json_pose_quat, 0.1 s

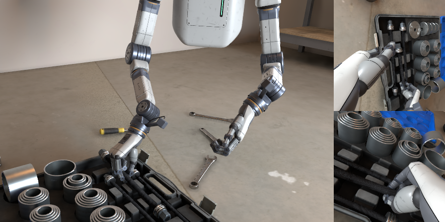R 436 -197 58, 24 13 -96, 69 -72 7, 0, tips 14 43 123, 17 54 124, 6 44 69, -10 40 60, -21 40 55. L 418 36 233, 7 -97 -21, -57 -21 79, 0, tips 64 -95 79, 23 -81 105, 5 -84 112, -13 -78 106, -31 -69 91. Camera 1288 18 643, -92 -11 -38, -13 99 4
{"right": {"position": [0.436, -0.197, 0.058], "rotation": [0.016, -0.917, -0.373, -0.138], "gripper": 0.000, "thumb": [0.014, 0.043, 0.123], "index": [0.017, 0.054, 0.124], "middle": [0.006, 0.044, 0.069], "ring": [-0.010, 0.040, 0.060], "little": [-0.021, 0.040, 0.055]}, "left": {"position": [0.418, 0.036, 0.233], "rotation": [0.590, 0.748, -0.214, 0.215], "gripper": 0.000, "thumb": [0.064, -0.095, 0.079], "index": [0.023, -0.081, 0.105], "middle": [0.005, -0.084, 0.112], "ring": [-0.013, -0.078, 0.106], "little": [-0.031, -0.069, 0.091]}}

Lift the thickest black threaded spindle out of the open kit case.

{"right": {"position": [0.438, -0.197, 0.075], "rotation": [0.039, -0.909, -0.366, -0.197], "thumb": [0.019, 0.072, 0.107], "index": [0.023, 0.025, 0.107], "middle": [0.006, 0.044, 0.067], "ring": [-0.010, 0.041, 0.059], "little": [-0.021, 0.040, 0.053]}, "left": {"position": [0.422, 0.030, 0.236], "rotation": [0.626, 0.728, -0.166, 0.227]}}
